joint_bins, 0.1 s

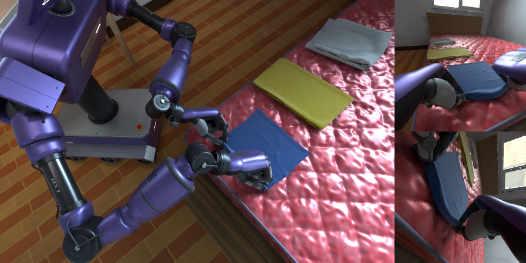R joints 66 54 -40 110 32 -62 -10, 953 -491 443, 42 -45 -79, 74 68 1, 0, tips 27 83 214, 27 111 218, 12 78 109, -18 75 98, -39 73 89. L joints 94 -12 -89 89 15 -104 145, 782 -291 444, 40 -44 -81, -74 -67 0, 0, tips 27 -82 215, 27 -110 218, 12 -77 111, -17 -72 100, -38 -72 90. Torso joints 11. Camera 836 -744 1363, -16 48 -86, 99 8 -13

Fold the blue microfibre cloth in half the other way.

129 128 128 128 129 127 128 0 128 128 128 128 128 128 128 128 128 128 128 128 128 128 128 129 128 129 129 128 127 127 0 128 128 128 128 128 128 128 127 127 128 128 128 128 128 128 128
